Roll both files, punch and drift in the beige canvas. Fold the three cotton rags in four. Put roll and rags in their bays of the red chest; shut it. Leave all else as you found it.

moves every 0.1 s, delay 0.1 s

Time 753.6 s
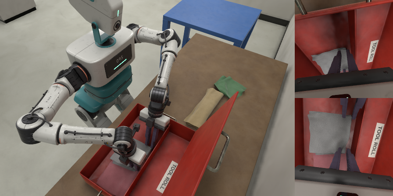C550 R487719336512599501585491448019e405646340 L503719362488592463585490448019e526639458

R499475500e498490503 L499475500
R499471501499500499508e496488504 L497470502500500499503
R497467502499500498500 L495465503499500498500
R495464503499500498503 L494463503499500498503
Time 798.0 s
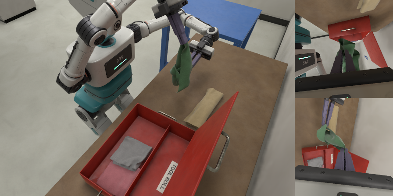C550 R536618422545581463566441453002e450599410 L545671439440531426578500437010e546658551

hold
hold
hold
hold
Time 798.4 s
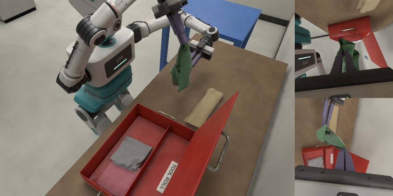C550 R536618422546581463566441454002e450599410 L545671439440531426578500437010e546658551

hold
hold
hold
hold
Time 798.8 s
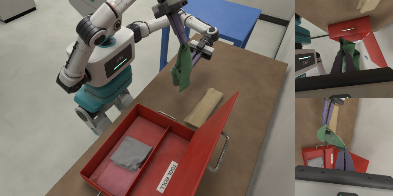C550 R536618422546581463566441454002e450599410 L545671439440531426578500437010e546658551

hold
hold
hold
hold
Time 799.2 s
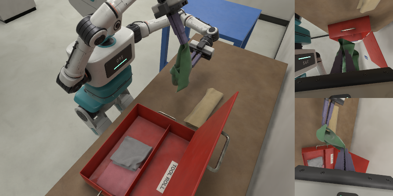C550 R536618422546581463566441454002e450599410 L545671439440531426578500437010e546658551

hold
hold
hold
hold
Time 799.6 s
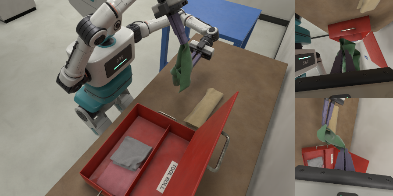C550 R536618422546581463566441454002e450599410 L546671439440531426578500437010e546658551

hold
hold
hold
hold
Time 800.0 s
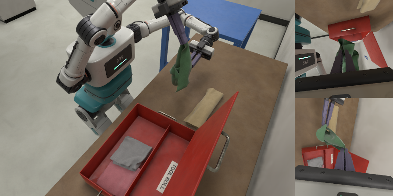C550 R536618422546581463566441454002e450599410 L546671439440531426578500437010e546658551

hold
hold
hold
hold
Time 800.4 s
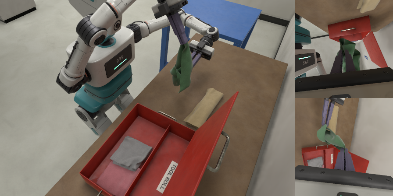C550 R536618422546581463566441454002e450599410 L546671439440531426578500437010e546658551

hold
hold
hold
hold
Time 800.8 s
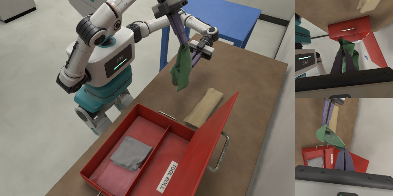C550 R536618422546581463566441454002e450599410 L546671439440531426578500437010e546658551

hold
hold
hold
hold
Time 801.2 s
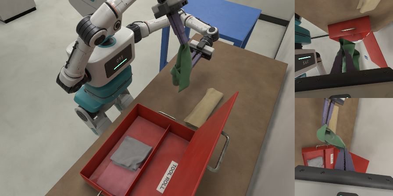C550 R536618422546581463566441454002e450599410 L546671439440531426578500437010e546658551

hold
hold
hold
L500500500500500500510
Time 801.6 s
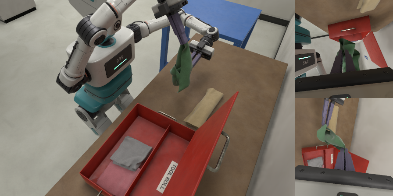C550 R536618422546581463566441454002e450599410 L546671439440531426578500437010e546658551

hold
hold
hold
L500500500500500500509
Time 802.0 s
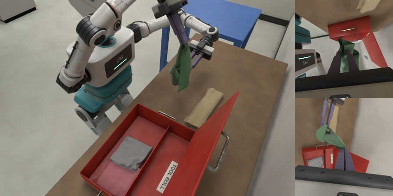C550 R536618422546581463566441454002e450599410 L546671439440531426578500437020e546658551

hold
hold
hold
L501501501
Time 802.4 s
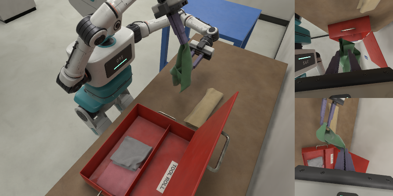C550 R536618422546581463566441454002e450599410 L546671439440531426578500437029e546658551

L503503504499500501500
L507506508498500501500
L510509513498500502500e499511504
L512511515e499514504
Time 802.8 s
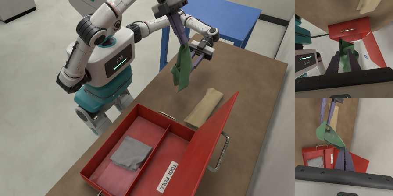C550 R536618422546581463566441454002e450599410 L548672441440529426578500437029e546659552

L513513516499500501500e497512506
L512512515498500501503e498510506
L510511512498500502500e498508502
L507510509e498508501
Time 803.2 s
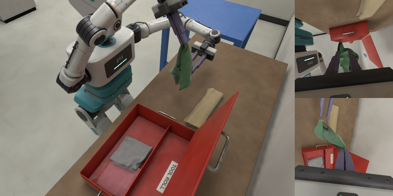C550 R536618422546581463566441454002e450598410 L553678448439525425578500437029e544665555

L504508505e499507501
L502507503e500505500
L502506502e500504500
Le500505499
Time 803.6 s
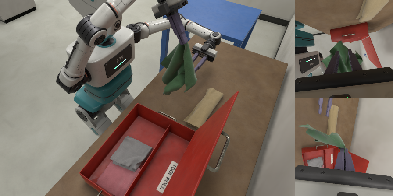C550 R536618422546581463566441453002e450598410 L555681450439525425578500437032e544667555

L500501500
hold
hold
L500500500499500500500
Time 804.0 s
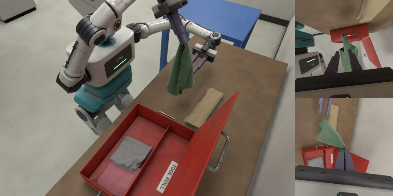C550 R536618422546581463566441454002e450598410 L555682450439525425578500437032e544669555

hold
hold
hold
hold
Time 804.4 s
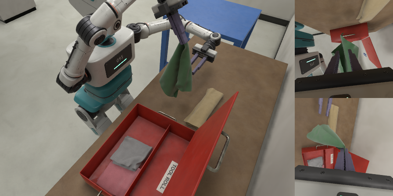C550 R536618422546581463566441454002e450598410 L555682450439524425578500437032e544669555

hold
hold
hold
hold
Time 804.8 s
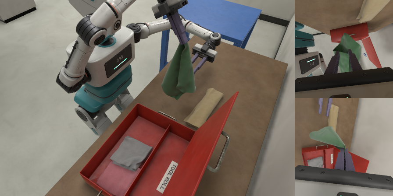C550 R536618422546581463566441454002e450598410 L555682450439524425578500437032e544669555

hold
hold
hold
hold
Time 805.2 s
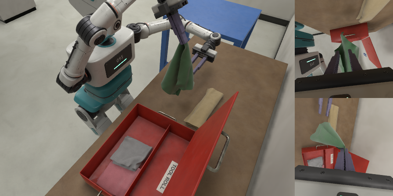C550 R536618422546581463566441454002e450598410 L555682450439524425578500437032e544669555

hold
hold
hold
hold
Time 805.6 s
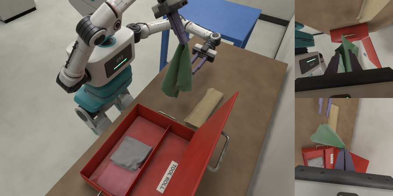C550 R536618422546581463566441454002e450598410 L555682450439524425578500437032e544669555

hold
hold
hold
hold
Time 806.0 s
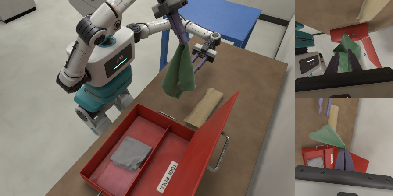C550 R536618422546581463566441454002e450598410 L555682450439524425578500437032e544669555

hold
hold
hold
hold
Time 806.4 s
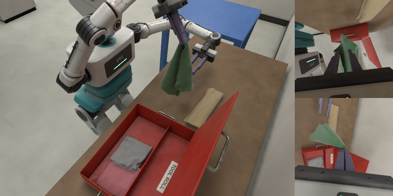C550 R536618422546581463566441454002e450598410 L555682450439524425578500437032e544669555

hold
hold
hold
hold
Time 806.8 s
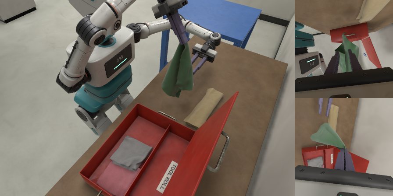C550 R536618422546581463566441454002e450598410 L555682450439524425578500437032e544669555

hold
hold
hold
hold
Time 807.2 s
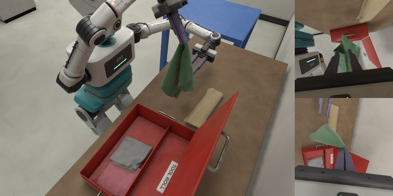C550 R536618422546581463566441454002e450598410 L555682450439524425578500437032e544669555

hold
hold
hold
hold
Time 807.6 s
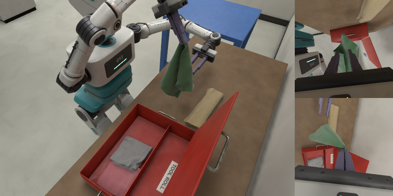C550 R536618422546581463566441454002e450598410 L555682450439524425578500437032e544669555

hold
hold
hold
hold
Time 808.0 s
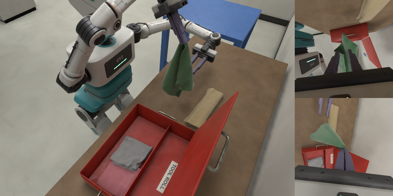C550 R536618422546581463566441454002e450598410 L555682450439524425578500437032e544669555

hold
hold
hold
hold
